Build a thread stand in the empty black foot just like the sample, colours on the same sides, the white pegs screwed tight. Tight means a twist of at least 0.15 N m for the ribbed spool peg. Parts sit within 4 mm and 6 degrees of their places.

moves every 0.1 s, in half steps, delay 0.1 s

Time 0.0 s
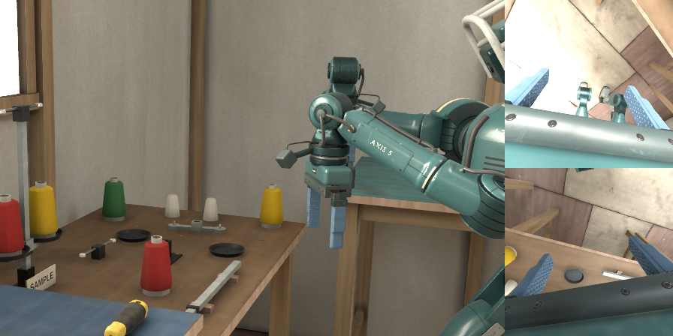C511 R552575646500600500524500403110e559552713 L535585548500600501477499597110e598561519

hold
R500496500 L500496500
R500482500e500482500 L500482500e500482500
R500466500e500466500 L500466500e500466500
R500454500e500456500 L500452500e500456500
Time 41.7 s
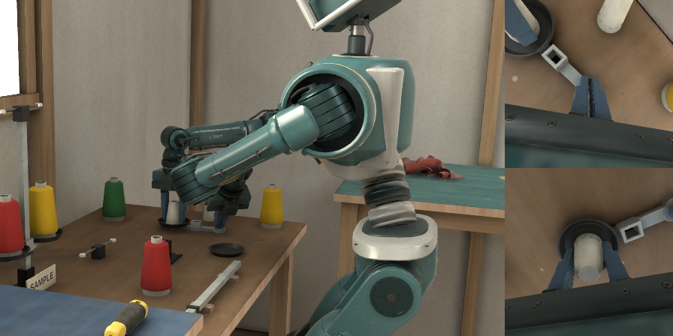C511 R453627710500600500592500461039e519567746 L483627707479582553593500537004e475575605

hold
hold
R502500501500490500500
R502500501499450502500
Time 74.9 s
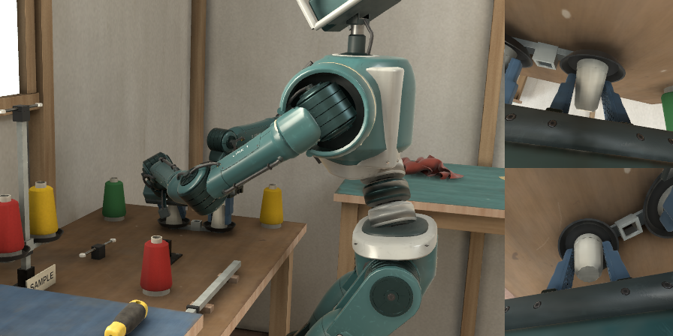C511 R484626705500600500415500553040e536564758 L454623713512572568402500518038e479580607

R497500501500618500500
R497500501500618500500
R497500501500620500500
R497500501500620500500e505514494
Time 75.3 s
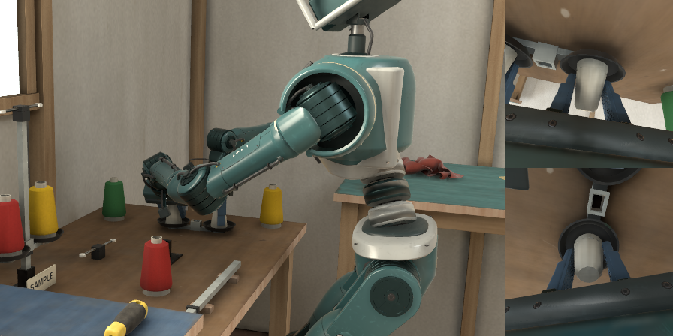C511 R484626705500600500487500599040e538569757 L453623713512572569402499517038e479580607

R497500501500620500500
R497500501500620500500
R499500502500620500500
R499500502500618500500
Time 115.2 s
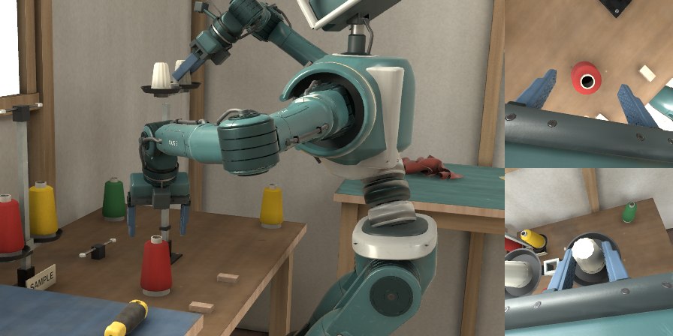C511 R458527661432571520528500596038e508494725 L457600596492594533597500523090e502539515

R492516498
R498512499
hold
hold
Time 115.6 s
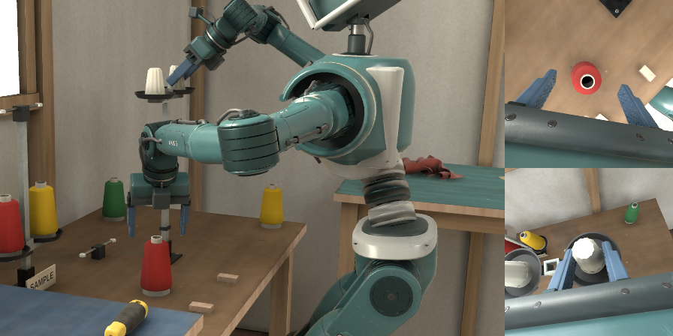C511 R456530661432570520528500596038e507496724 L457600596492594533597500523090e502539515

hold
R502500501
R503504499
R501508498
R500510500
R500510500
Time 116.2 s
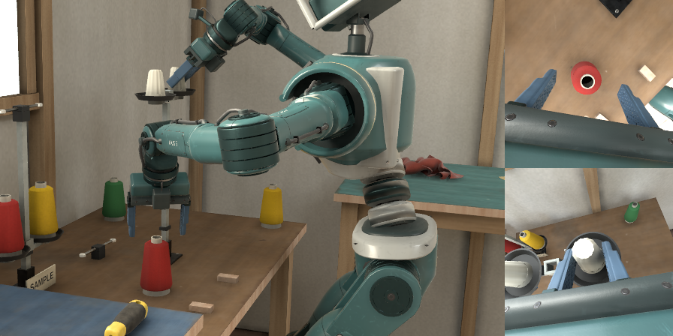C511 R456531661432570520528500596038e506496724 L457600596492594533597500523090e502539515

R500510500
R500510500
R500510500
R500510500
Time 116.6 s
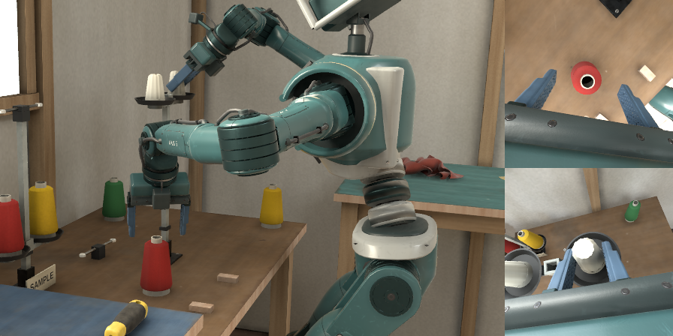C511 R456534661432570520528500596038e506497724 L457600596492594533597500523090e502539515

R500510500
R501508498
hold
hold
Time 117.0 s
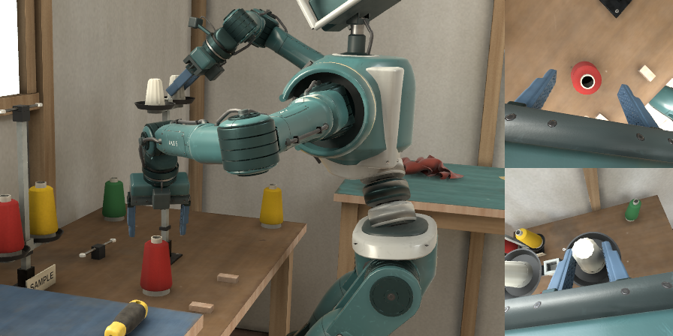C511 R456536661432570520528500596038e505498724 L457600596492594533597500523090e502539515

hold
R502528501
R500558500
R499572502
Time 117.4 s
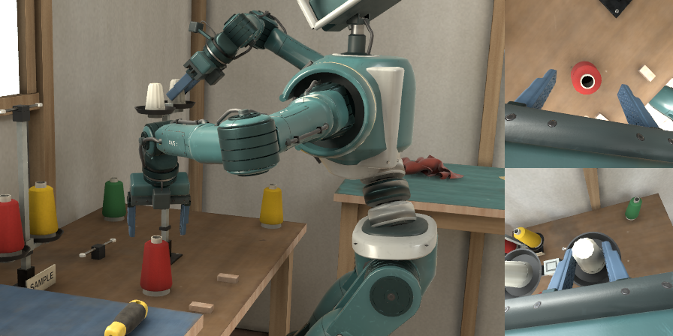C511 R456540661432570520528500596038e505499724 L457600596492594533597500523090e502539515

R500572500500500500500
R503572499
R503574499
R500574500
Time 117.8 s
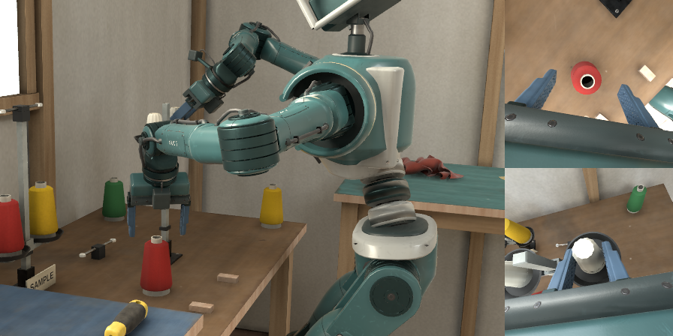C511 R456556661431570520528499596038e501507724 L457600596492594533597500523090e502539515

R500574500e486534491
R500572500e488530492
R501572498498500499500
R503572499
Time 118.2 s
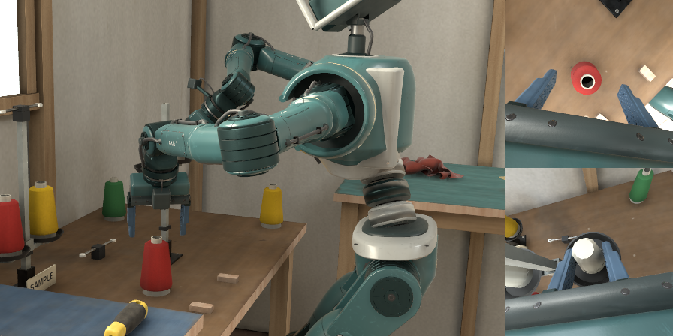C511 R456572661431570520528499596038e498514723 L457600596492594533597500523090e502540515

R502572501
R500572500
R500574500
R500572500e492538489
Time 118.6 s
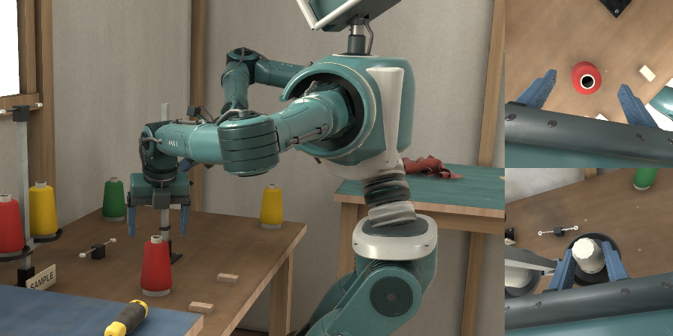C511 R456589661432570520528500596038e495524721 L457600596492594533597500523090e502539515

R500566500e493534483
R501538498
R503512499
hold
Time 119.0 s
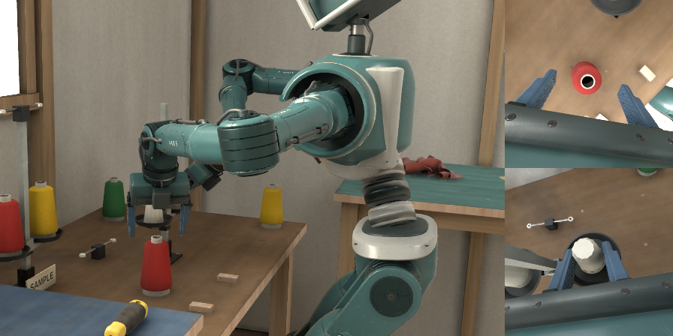C511 R456600661431570520528499596038e494531719 L457600596492594533597500523090e502539515

hold
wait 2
R500500500
R500504500
R500508500
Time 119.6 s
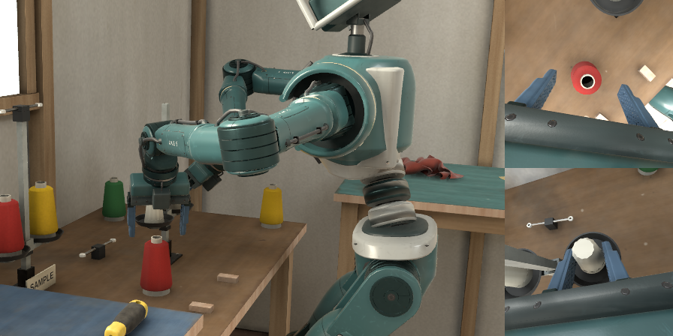C511 R456600661432570520528499596038e494531719 L457600596492594533597500523090e502539515

R500508500
R500508500
R501508498
R501510498
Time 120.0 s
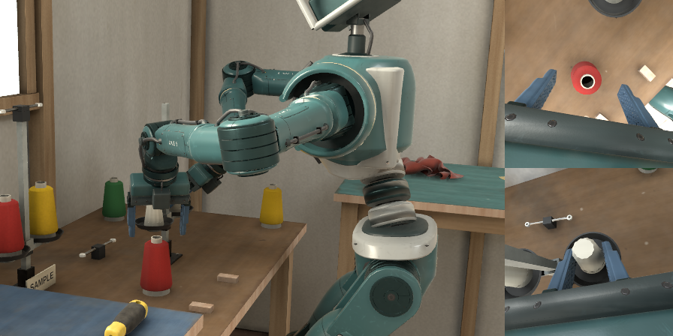C511 R456602661432570520528499596038e494532719 L457600596492594533597500523090e502539515

R500508500499502502500
R500508500
R500510500
R500500500
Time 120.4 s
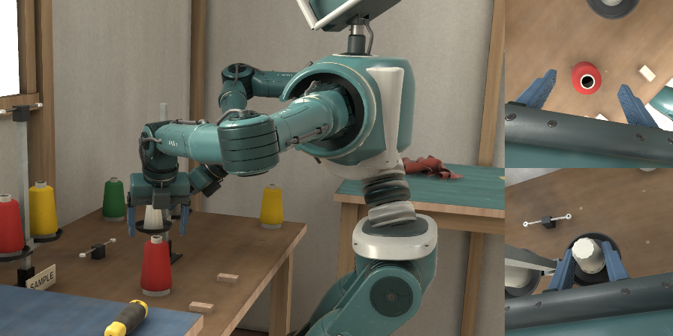C511 R456603661431570520528500596038e494533718 L457600596492594533597500523090e502539515

hold
hold
hold
hold
hold
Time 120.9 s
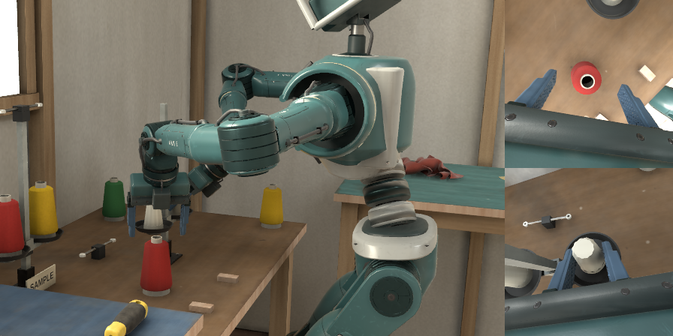C511 R456603661431570521528500596038e494534718 L457600596492594533597500523090e502539515

R500500500500500500519
hold
hold
hold
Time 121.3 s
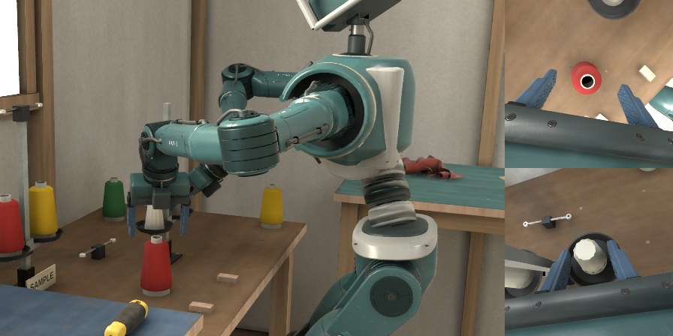C511 R456603661431570521528500596057e494534718 L457600596492594533597500523090e502539515

hold
hold
hold
L499522502500500500482
L496542503
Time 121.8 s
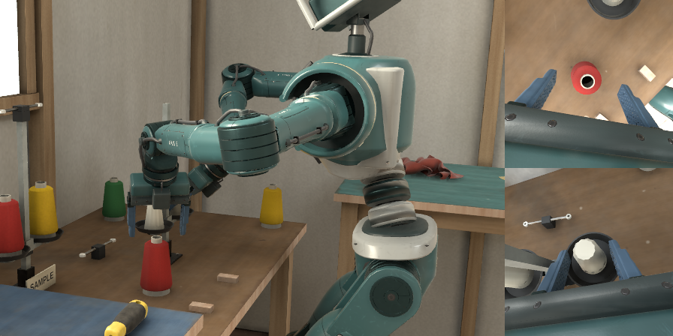C511 R456603661431570521528500596057e494534718 L456601596492594533597500523090e502539515

R500500500501500498500 L496548505
L496544505
L498540504
L499536502
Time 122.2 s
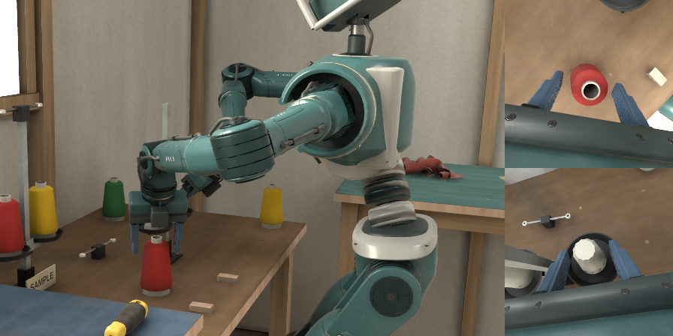C511 R456603661432570521528499596057e494533718 L456611597492594533597500523072e500542516

L499522502
hold
L500500500
L500500500500500500460
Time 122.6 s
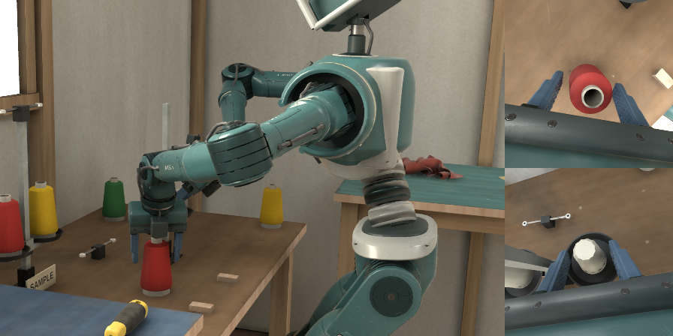C511 R456603661432570521528499596057e494533718 L456615597492594533597500523072e499544517

L500500500500500500460
L500500500500500500460
L500500500500500500460
L500500500500500500490
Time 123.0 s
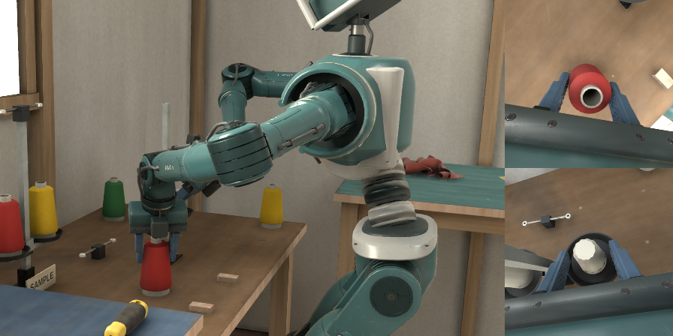C511 R456603661432570521528499596057e494533718 L456615597492594533597500523055e499544517

L500500500500500500490
L500500500500500500490
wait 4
R513480495 L499472502
R530458492500498500500 L498442508
R541444498504492497500 L498416523500506500500
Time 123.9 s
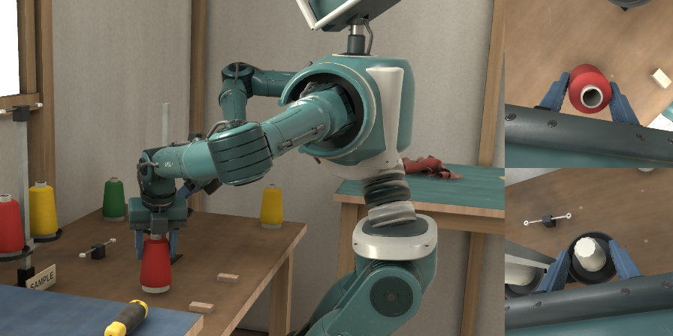C511 R458600660432570521528499596057e494533718 L455611597492594533597500523054e499543517

R544446510508484488500 L495402538500512500500
R544458528519462474500 L493392548500516500500
R545470544531442459500e543430567 L491388551500516500500e450482534
R546474556537432451500e554428573 L490388557500516500500
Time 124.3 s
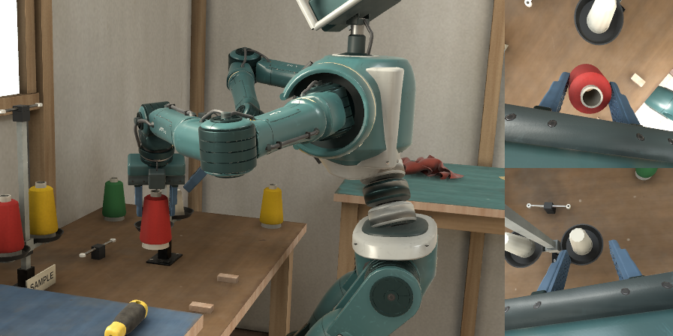C511 R468590664438577515507487599057e497524724 L454590606495594534599500515054e494541519

R548474561538426449533e561438572 L490396566500516500500
R550474562532422453500e568452571 L487430587500516500500
R550476562524420454500e572472572 L483464600500514500500
R550486562517416455500e572494572 L486498584500510500500
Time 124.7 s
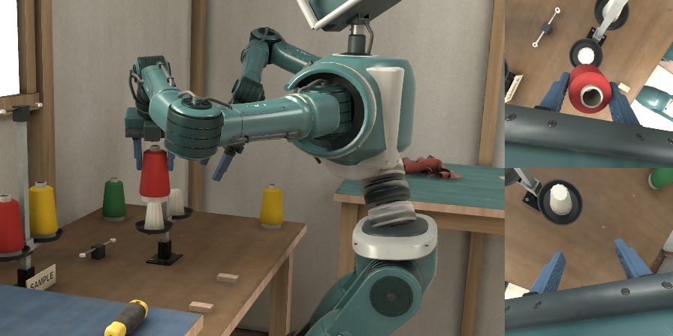C511 R478585677462592510448470580077e510510740 L452571622500594534600500502054e480537532

R552500563512414457500 L492516554502506501500
R552516563506412461500 L495514524
R551530565499412462500 L497506505
R551534565491412464500
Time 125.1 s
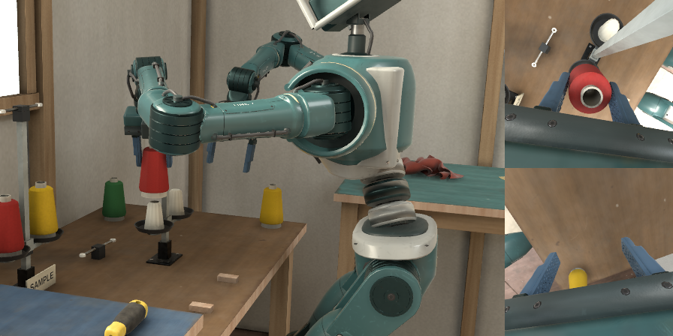C511 R489586691490599501405490530090e524512755 L450573632501594535600500499054e472537543

R550532562485410466500
R550530562483410467500e546532529
R551530565480410468500e537528520
R549528564469414472500e540530519
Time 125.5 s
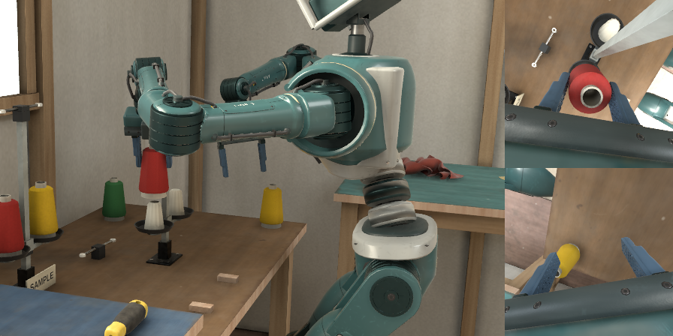C511 R500593705518598492408514465090e537521764 L450573632501594535600500499054e472538543

R548528561459416474500
R547526558456422476500
R545524555459428480500
R534518545468442484500
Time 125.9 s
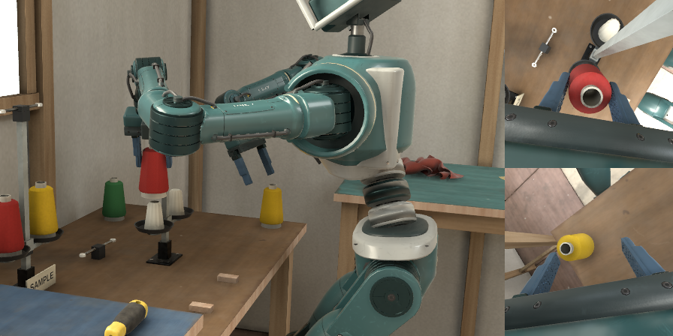C511 R511599718544588483447510416090e545528768 L450573632501594535600500499054e472538543

R524514534477458489500
R512508517487476494500
R504502506
hold
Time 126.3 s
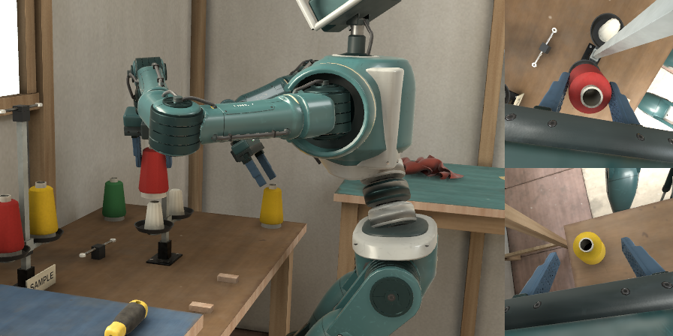C511 R515601724555582483472499404090e547532769 L450573632501594535600500499054e472538543

R500500500
L502502501
L502518501
L501538503
L499548502
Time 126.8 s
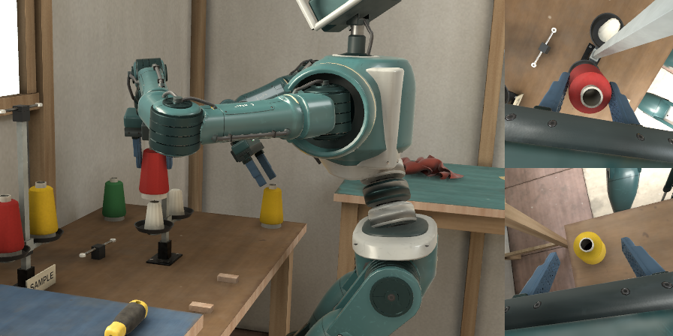C511 R515601724555582484472500404090e547532769 L450574632501594534600500499054e472538543

L500550500
L501546498
L501540498
L500530500
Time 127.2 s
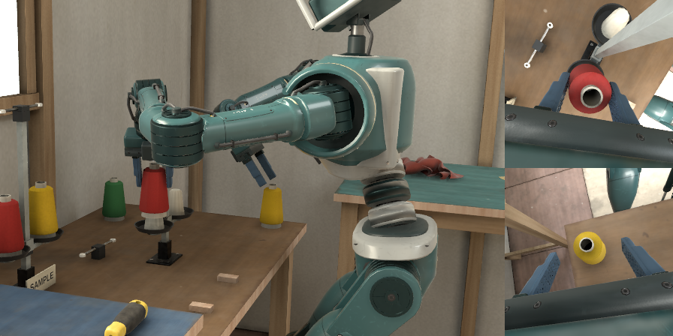C511 R515601724555582484472500404090e547532769 L450585632501594535600500499054e473543542

L500522500
L500518500
L500514500
L500508500
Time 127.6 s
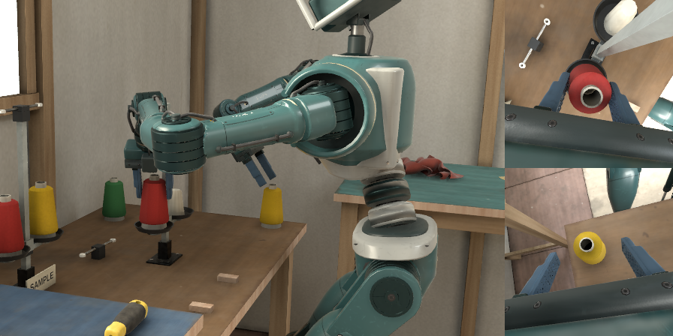C511 R515601724555582484472500404090e547532769 L450591632501594535600500499054e473546542

hold
L500504500499500497500
hold
hold
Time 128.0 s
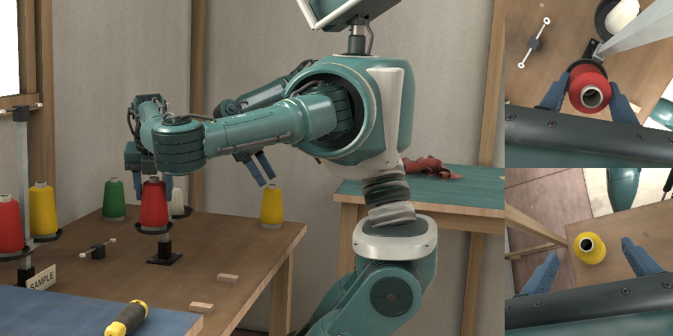C511 R515601724555582484472500404090e547532769 L450592632501594535600499499054e473546542

L500500500500500500500
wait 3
L500500500500500500519
hold
hold
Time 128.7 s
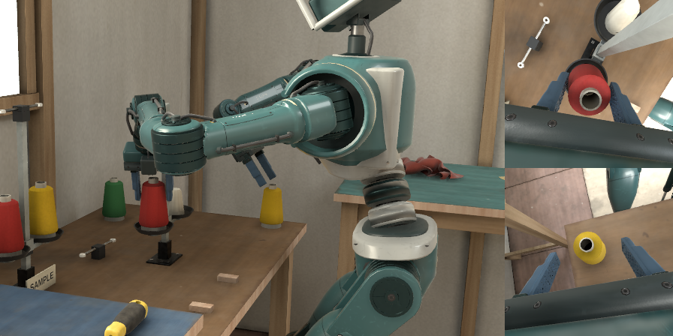C511 R515601724555582484472500404090e547532769 L450592632501594535600499499062e473546542

hold
hold
hold
R506520501500500500482
R513542500
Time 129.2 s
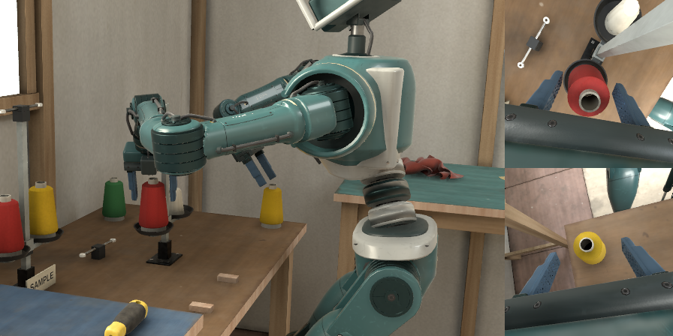C511 R515602724555582484472500404090e547532769 L450592632501594535600499499073e473546542

R516548499
R514544498
R512540497
R511538496
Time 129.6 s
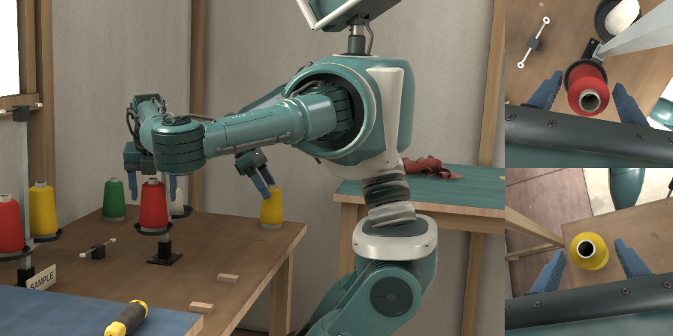C511 R519612724555582484472500404072e547535769 L450592632501594535600499499073e473546542

R508522497
R503508499
hold
R500500500500500500460
R500500500500500500460
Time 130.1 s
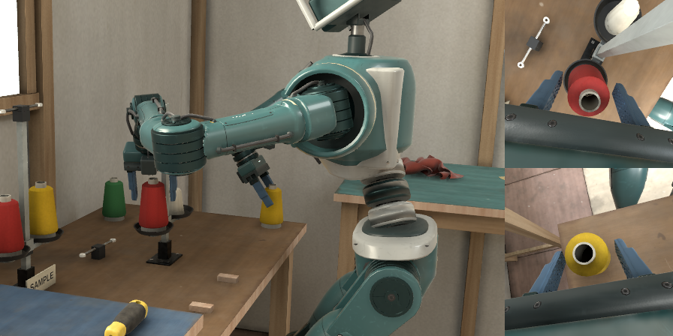C511 R520616723555582484472500404072e546537769 L450592632501594535600499499073e473546542

R500498500500500500460
R500498500500500500460
R500500500500500500460
R500500500500500500490
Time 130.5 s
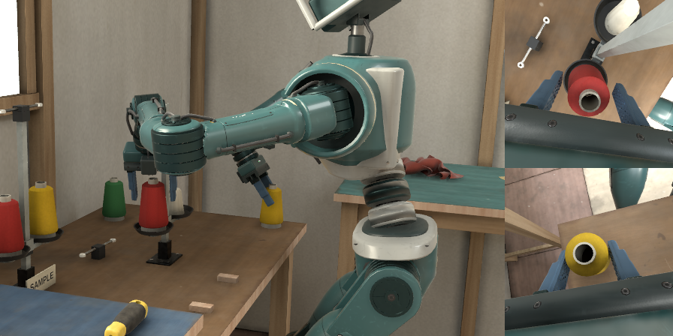C511 R520616723555582484472500404054e547537769 L450592632501594535600499499073e473546542

R500500500500500500490
R500500500500500500490
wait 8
R495478496 L501474494
R487454489502504501500 L499448488500500500481
R471446473506526505500e501478503 L494426486
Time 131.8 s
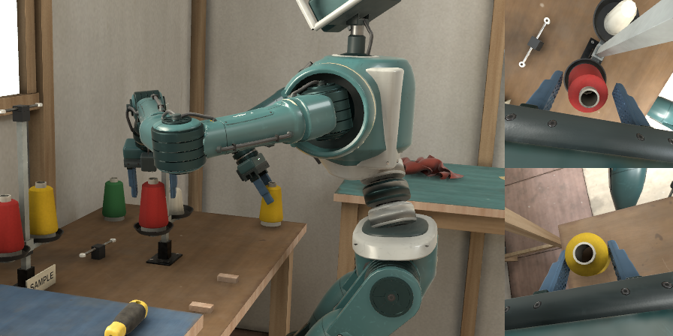C511 R519613723555582484472500404054e547537769 L450588631501594534600499499073e473545541

R454452453511550510500e498476499 L485420490e496480498
R435452437514568513500e492476498 L456420512e477470533
R422450427515576516500e481478493 L429436532e464464556
R416448422509580513500e476476490 L420492541e469488560
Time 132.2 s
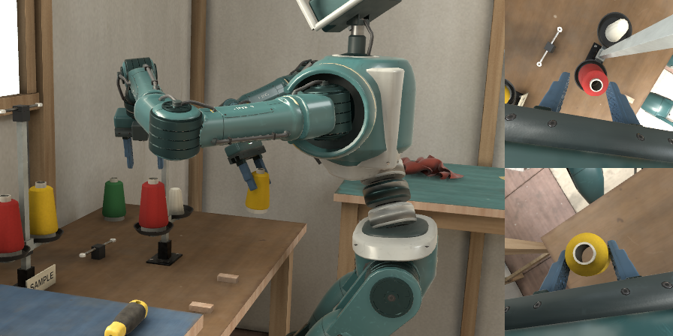C511 R508601712539588473437504423054e546532769 L443571632501594535600499499054e471540543

R417446420504582511500e474478490 L429558537e477526551
R414442421500582509500e470474488 L441596529e485540540
R414442421497582507500e466472483 L450614525499502502500e492544536
R414442421488582506500e465472481 L456620523498510504500e492546540
